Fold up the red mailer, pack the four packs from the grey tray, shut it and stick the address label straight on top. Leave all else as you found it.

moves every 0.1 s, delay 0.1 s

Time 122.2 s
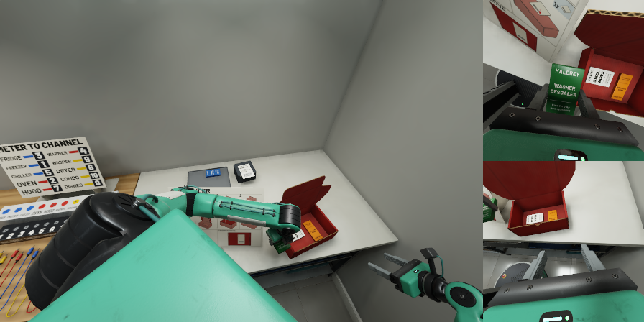C542 R622672306471571565592500540070e598648187 L543684333498599512590496544057e455633341 E540542

L547502526499502501500
L548502526
L547501526500501500500
L547501526500501501500e550485499
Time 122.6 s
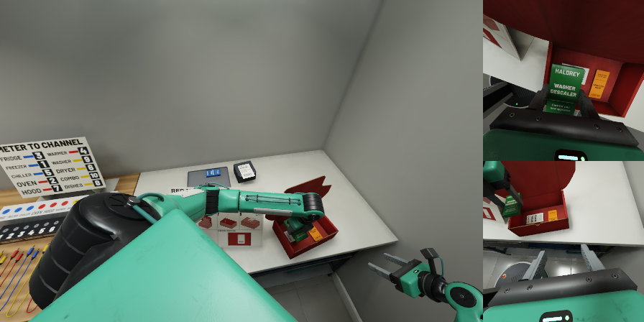C542 R621672305471571565592500540070e598648187 L564686344497599510591498542057e476630340 E540542

L546503526500502501500e551482497
L542512524e549485491
L534524519500501500500e544490485
L519538511e532497482
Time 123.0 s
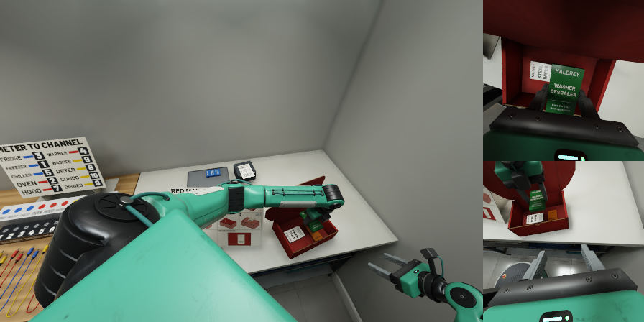C542 R621672305471571565592501540070e597648186 L583690355495599510591501541057e497624337 E540542

L506547503500500499500
L498545500
L497535500
L497520500
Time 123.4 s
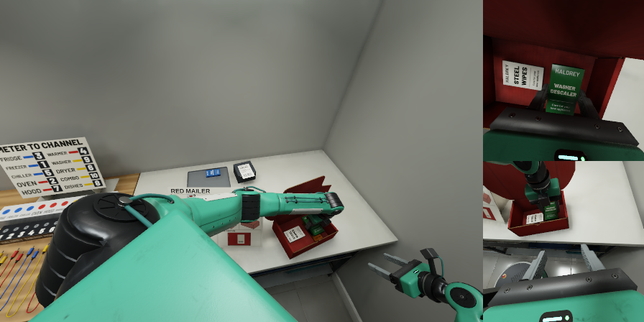C542 R621672305471571565592501540070e597648186 L587707357495599509592501540057e503626331 E540542

hold
hold
hold
L499499500
hold
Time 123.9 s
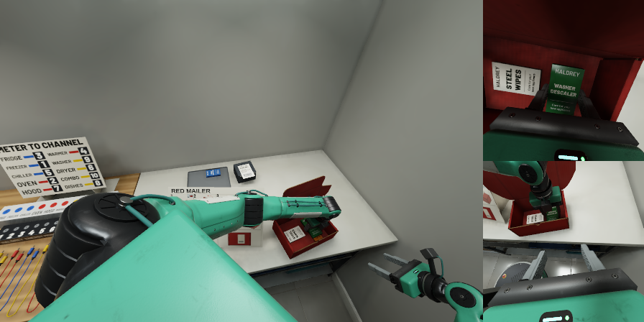C542 R621672306471571565592501540070e598648187 L587711357495599510592501540057e505626329 E540542

hold
hold
L498498499
hold
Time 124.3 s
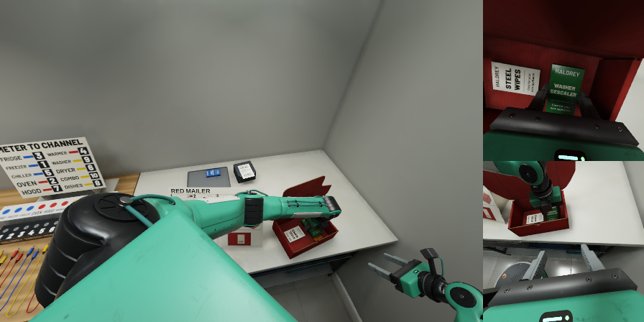C542 R621672305471571565592501540070e597648187 L587711357495599509592500540057e505626328 E540542

hold
L499499500
hold
L499499500500500500512
hold
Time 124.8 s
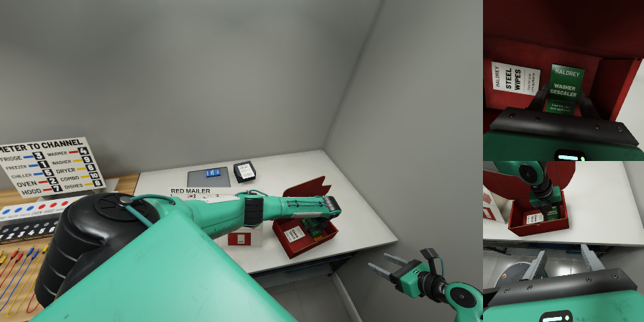C542 R621672305471571565592501540070e597648186 L587711357495599509591501540058e505626328 E540542

hold
hold
L498487499
L497466498
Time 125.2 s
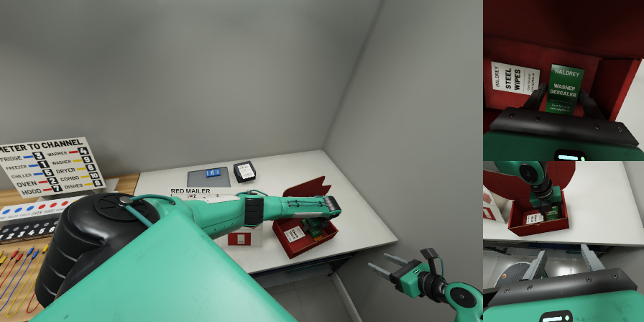C542 R621672305471571565592501540070e597648186 L587711357495599509591501540069e504626329 E540542

L495451497
L489447494
L477457487500500499500e469501519
L462475479501500499500e457508516
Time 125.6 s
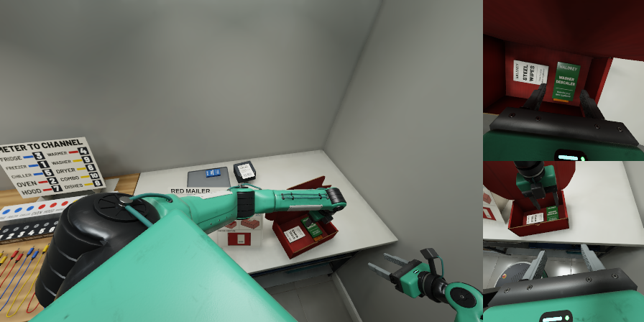C542 R621672305471570565592501540070e597648186 L585691355496599510592500540069e492626337 E540542

L452489474501500499500
L449493473
L449495473500501499500
L449496473e453507502
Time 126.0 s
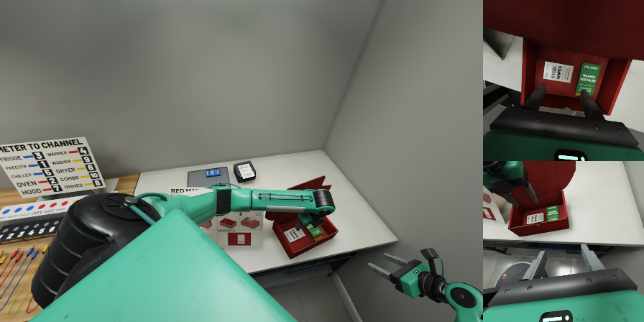C542 R621672305471570565592501540070e598648186 L568686345498599511592498540069e476631340 E540542

L449496473500500499500e454504502
L450496473501500499500e455503499
L448495473e455501498
L448492476501500500500e454497499
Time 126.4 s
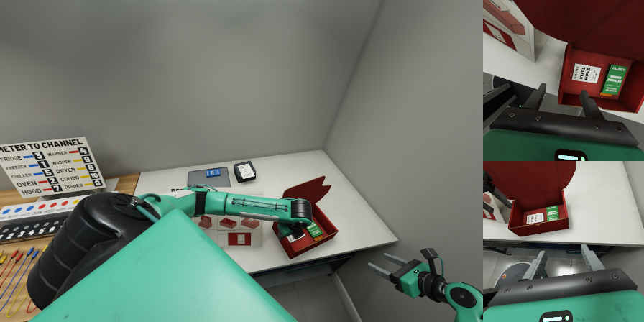C542 R621672305471571565592501540070e598648187 L544684332500599513592495539069e450633340 E540542

L448487485501500499503e453491502
L449480496501501500500
L454473509501501500500
L460468521502501500500
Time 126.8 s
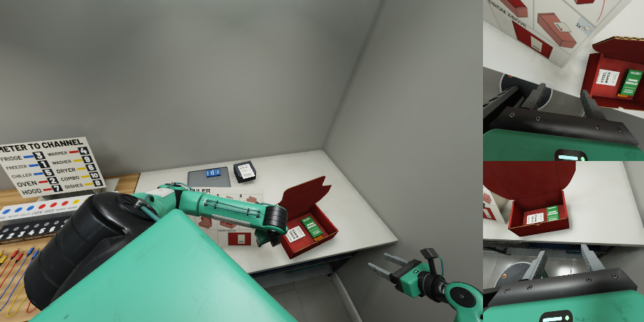C542 R622672306471571565592501540070e598648187 L522677328501599515592493538072e429626342 E540542

L466466529502501501505
L470464533502500501500e469463516
L471463534502500501503
L471464534502501501500
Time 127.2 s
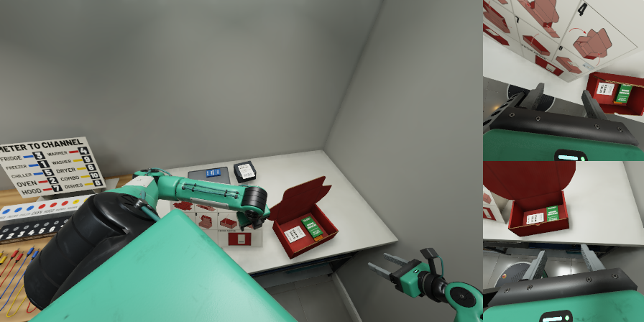C542 R622672306471571565592501540070e598648187 L508662340501598518593492537080e414611348 E540542

L471465533502501501503
L471465533503501500500
L471467535503501501503
L469471537
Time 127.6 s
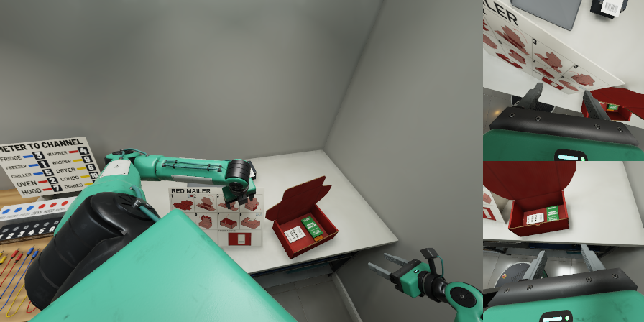C542 R622672306471571565592500540070e598648187 L495646355501598521593491535086e400592349 E540542

L467478539502501502504
L466486541503501503500
L466495544503501503503
L468505545502502503500
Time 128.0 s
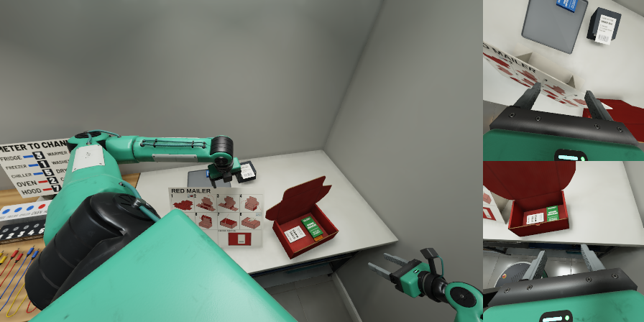C542 R622672306471571565592500540070e598648187 L481638373498597524594493533093e389575345 E540542

L472513545502502503503
L478521545503502503500
L482526545503502502500
L486531544503502502500
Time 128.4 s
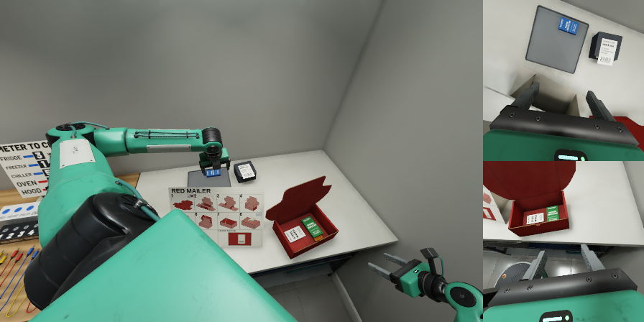C542 R622672306471571565592500540070e599648187 L469645394495596527595496530096e388574344 E540542

L488532543503502502505
L489533542503502502500e515523507
L489533542504502501500
L489533542504502501500
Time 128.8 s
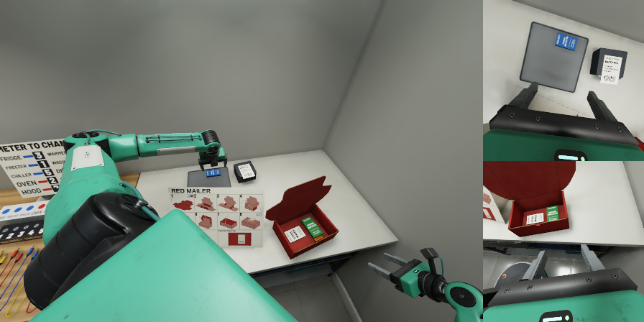C542 R622672305471571565592500540070e598648186 L463659413493595531596498527101e393583346 E540542

L489533542503501502504
L490532543503501502500
L490533542504502501500
L490533543504502501500
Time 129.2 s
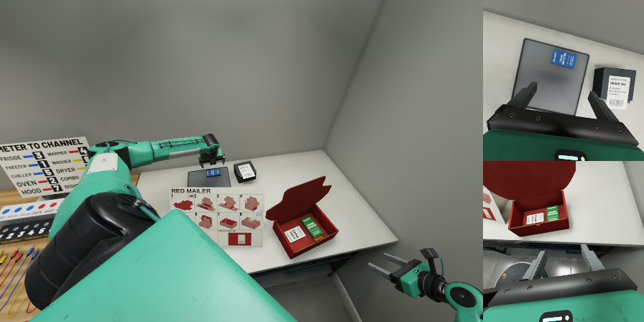C542 R622672305471571565592500540070e598648186 L457674433492594534597499525105e403595349 E540542

L490531542503502502505
L491530540503502502500
L494524530503502501500
L498512515
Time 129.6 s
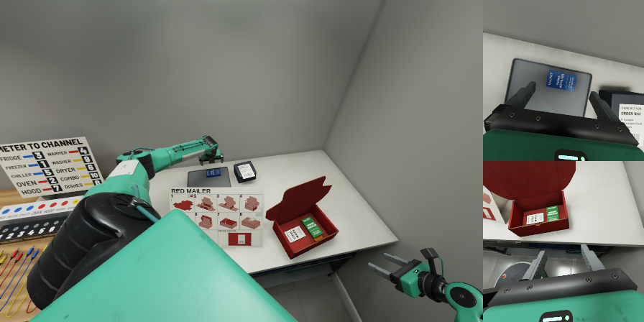C542 R622672305471571565592500540070e598648186 L452688451491592538597500522110e418605352 E540542

L501502504
hold
hold
hold
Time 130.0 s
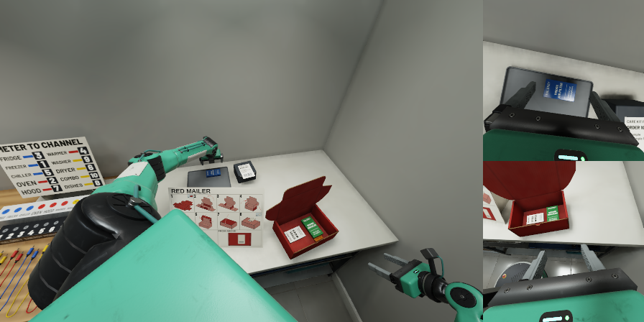C542 R622672305471571565592500540070e598648186 L452690454491592539598500522110e420606353 E540542

hold
hold
L499515497
L499532495501501500500
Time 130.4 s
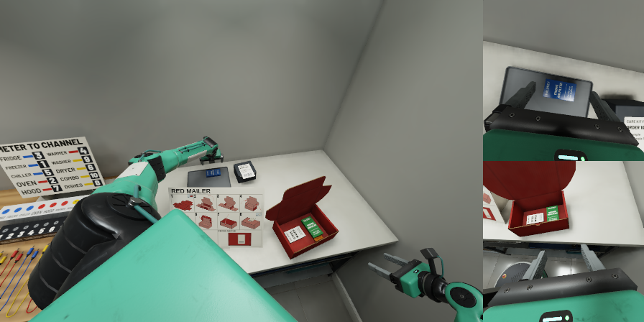C542 R622672305471571565592500540070e598648186 L452691454491592539598500522110e421607353 E540542

L500538494
L499534495
L500529496
L500522497
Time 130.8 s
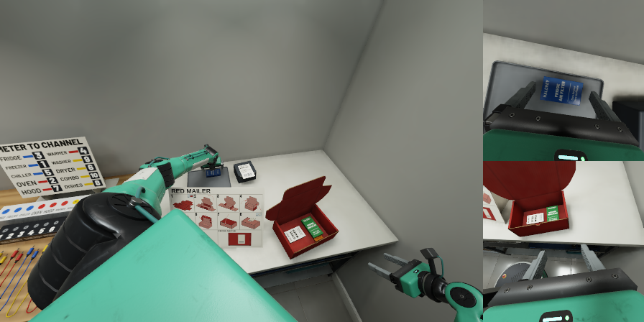C542 R622672305471571565592500540070e598648186 L451707452491591540598500521110e430615351 E540542

L500513498
L500506499
hold
L500500498
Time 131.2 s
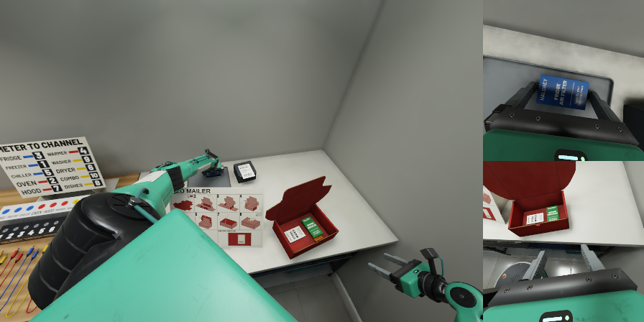C542 R622672305471571565592500540070e598648186 L451713453492591540598500521110e435617352 E540542

hold
L500500498499501500471
hold
L500500498500500501500
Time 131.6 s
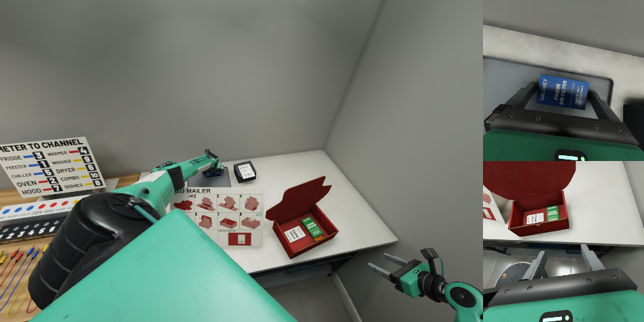C542 R622672305471571565592500540070e598648187 L451713453492591540598500520109e435617352 E540542

hold
hold
hold
L500478497e479487503
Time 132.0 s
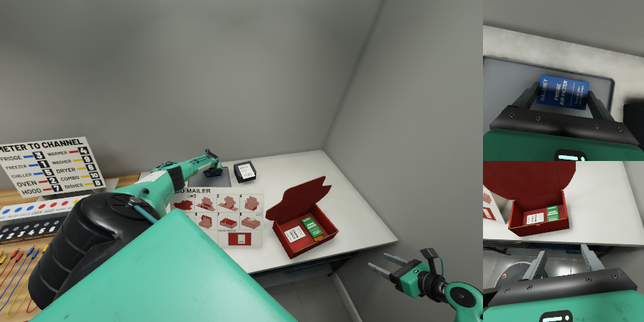C542 R622672306471571565592500540070e598648187 L451713453492591540598500520094e435617352 E540542

L501455494
L501447484499499499500
L504450473498499498500
L507454465497499498500
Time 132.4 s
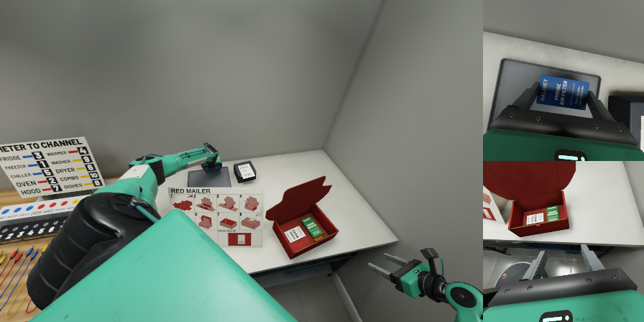C542 R622671305471571565592500540070e598648186 L452696448491592539598500521094e420608351 E540542

L509458461496498499500
L510461459496498499500
L509461459497498499500
L508460459497498498500
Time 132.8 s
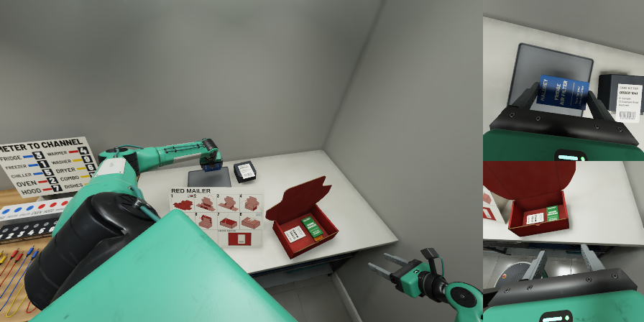C542 R622672305471571565592501540070e598648186 L457677430492593535597499524094e400594347 E540542

L509460458496498498500
L509461458496498499500
L509460458497498499500
L509460459497499498500
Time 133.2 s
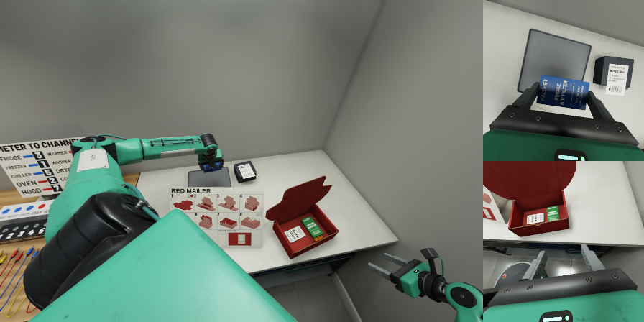C542 R622672305471571565592500540070e599648186 L461660413494595531596498527094e391581345 E540542

L509460458496499498500
L509461458496498499500
L509461458497498499500
L512463457497498499500
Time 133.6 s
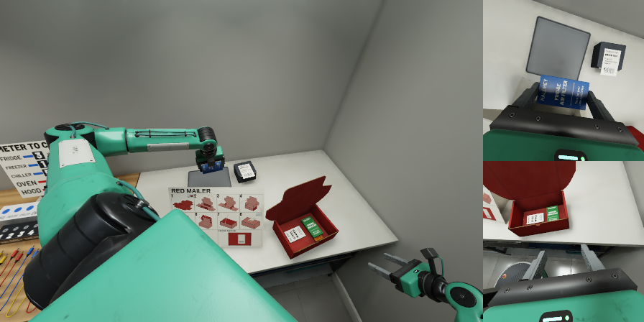C542 R622672306471571565592500540070e598648187 L465646398495596527596497529094e387572343 E540542

L515466456497498498500
L520474455497498498500
L525480453497498497500
L530491453497498497500
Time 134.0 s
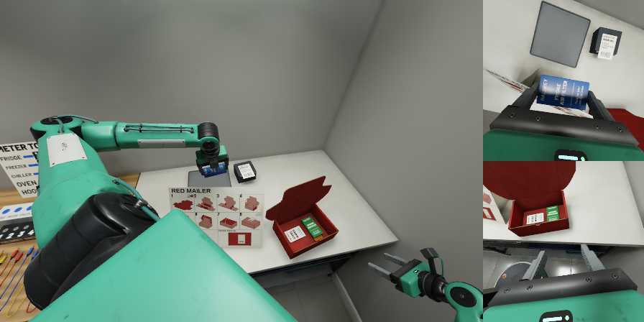C542 R622671306471571565592500540070e599648187 L474633377498597522594494532094e385568343 E540542

L532501455498498497500e519531512
L533511457e525539514
L532518460500499499500
L529526463
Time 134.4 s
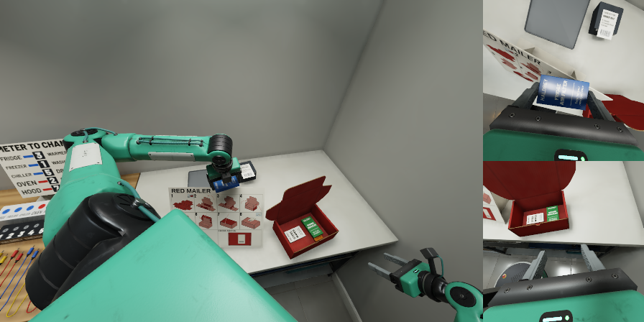C542 R622671306471571565592500540070e598648187 L488637359500598521594492534094e395584348 E540542

L526531465501499500500
L525534466
L525534466502499501500
L525534467502498501500
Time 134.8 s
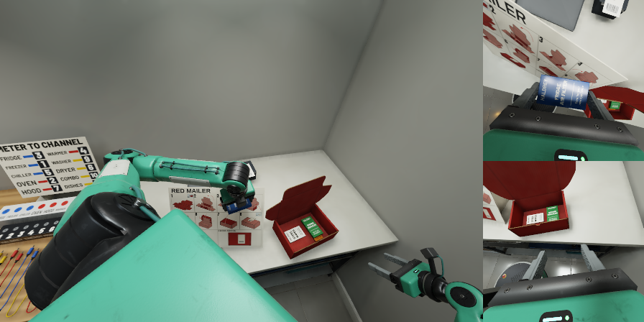C542 R622671306471571565592500540070e598648187 L498650347500598522593492535094e405599349 E540542

L526534468
L526535468501499501500
L525535468502499501500e535536487
L527533471502499501500e536532486
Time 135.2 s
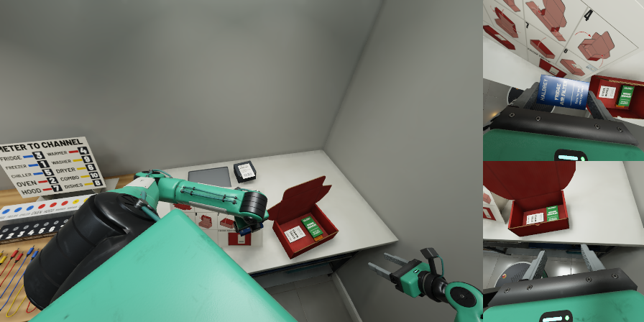C542 R622672306471571565592500540070e598648187 L511668332497597524592494538094e424622343 E540542

L532532476502499501500e539530486
L539529487503499502500
L544523500503499502500
L546515512503499502500
